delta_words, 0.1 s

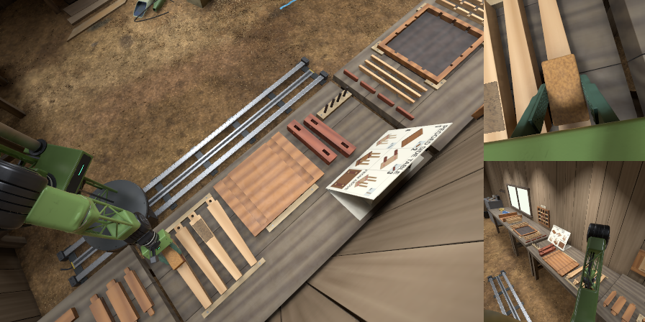R -432 1112 20, 34 85 -41, -76 0 -65, 54. Base. Camera 1157, -12 92 37, 99 13 0

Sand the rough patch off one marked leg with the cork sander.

R left 26 down 3 away 30 tipaway 0 close 10 B500500500
